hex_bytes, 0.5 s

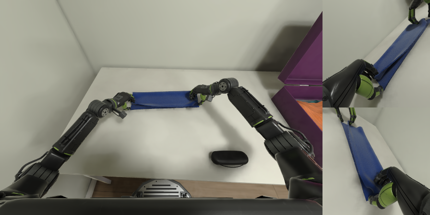R 209 554 483, -2 100 4, -68 -5 74, 41, tips 15 19 124, 21 74 125, 4 75 125, -13 75 121, -27 77 109. L -181 559 457, 16 94 31, -40 35 -85, 28, tips 15 -25 124, 21 -68 126, 4 -68 126, -13 -68 122, -28 -70 109. Base. Head 0 52. Camera 585, 0 79 62, 100 0 0

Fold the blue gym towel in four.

80B81F6387F880175393E8008008008008008008008008008008008008008008007B38916247397F77FDB9C7FD7E88008008008007FC80E7FC800800800800800800800800800800800
